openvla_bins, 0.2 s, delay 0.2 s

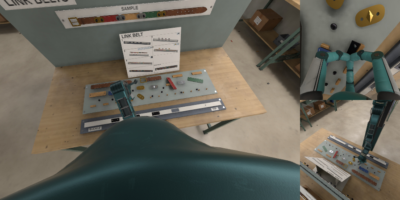R -162 -13 793, 0 46 89, 10 88 -46, 0, tips 0 -8 136, 7 4 135, -7 4 137. Base. Head -8 62. Camera 713, 0 -46 -89

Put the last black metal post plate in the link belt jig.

146 112 125 134 145 166 0 128 129 128 127 127 127 129 128 128 128 128 128 128 128
